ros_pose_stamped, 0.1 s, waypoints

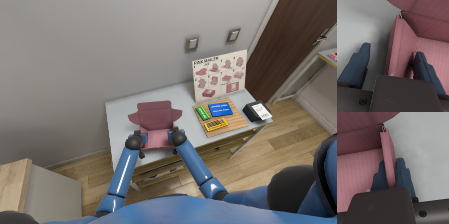R 520 -107 36, 59 -2 -80, -3 -100 0, 13. L 521 102 45, 59 -4 -81, -3 -100 3, 65. Base. Head -8 56. Camera 99 -10 887, 56 -8 -82, -14 -99 0
right_pose: {position: {x: 0.5199, y: -0.1071, z: 0.0361}, orientation: {x: 0.950, y: -0.014, z: 0.312, w: 0.004}}
right_gripper: {position: 0.0127}
left_pose: {position: {x: 0.5208, y: 0.1018, z: 0.0449}, orientation: {x: 0.951, y: -0.009, z: 0.308, w: 0.021}}
left_gripper: {position: 0.0654}
base: {forward: 0.0000, left: 0.0000, turn_left: 0.000}
head: {pan: -0.141, tilt: 0.970}

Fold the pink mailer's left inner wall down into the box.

right_pose: {position: {x: 0.5204, y: -0.1066, z: 0.0341}, orientation: {x: 0.951, y: -0.013, z: 0.309, w: 0.003}}
right_gripper: {position: 0.0001}
left_pose: {position: {x: 0.5265, y: 0.1019, z: 0.0340}, orientation: {x: 0.951, y: -0.009, z: 0.307, w: 0.012}}
left_gripper: {position: 0.0653}
base: {forward: 0.0000, left: 0.0001, turn_left: 0.001}
head: {pan: -0.133, tilt: 0.971}
